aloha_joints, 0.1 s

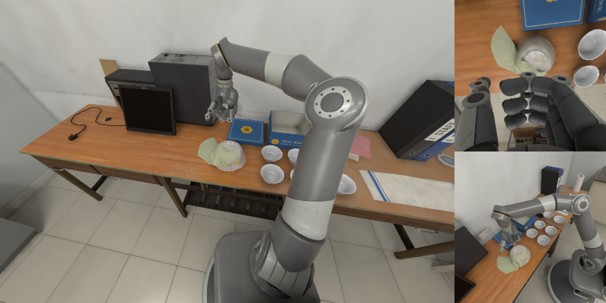R joints 34 36 71 81 -67 105 116, 615 106 1017, 0 0 -100, -41 -91 0, 44, tips 0 -93 176, 30 -25 119, 0 -25 119, -30 -25 119. Torso joints 594. Base. Head -5 48. Camera 19 150 1461, 67 -6 -74, -9 -100 0
[0.590, 0.629, 1.231, 1.406, -1.163, 1.826, 2.030, 0.29, 0.000, -0.093, 0.176, 0.030, -0.025, 0.119, 0.000, -0.025, 0.119, -0.030, -0.025, 0.119, 0.594, 0.000, 0.000, 0.000, -0.088, 0.838]

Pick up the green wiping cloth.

[0.587, 0.625, 1.230, 1.395, -1.164, 1.838, 2.020, 0.29, 0.000, -0.092, 0.176, 0.030, -0.025, 0.119, 0.000, -0.025, 0.119, -0.030, -0.025, 0.119, 0.569, 0.000, 0.000, 0.000, -0.088, 0.838]
